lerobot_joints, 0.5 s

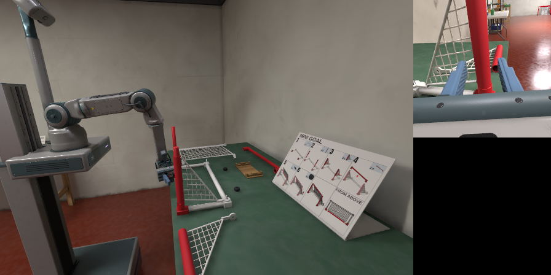R joints 11 77 10 102 -114 98 -5, 543 -233 123, 25 -97 0, -97 -25 0, 45. Torso joints 608. Base. Camera 551 -981 492, 18 95 -24, 98 -20 -4
{"j1.pos": 11.3, "j2.pos": 77.1, "j3.pos": 9.8, "j4.pos": 101.8, "j5.pos": -114.2, "j6.pos": 98.3, "j7.pos": -4.9, "grip.pos": 41, "t1.pos": 607.8, "forward.pos": 0.0, "left.pos": 0.0, "turn_left.pos": 0.0}

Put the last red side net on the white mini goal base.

{"j1.pos": 11.5, "j2.pos": 73.8, "j3.pos": 11.1, "j4.pos": 105.7, "j5.pos": -113.3, "j6.pos": 97.6, "j7.pos": -4.3, "grip.pos": 51, "t1.pos": 607.9, "forward.pos": 0.0, "left.pos": 0.0, "turn_left.pos": 0.0}
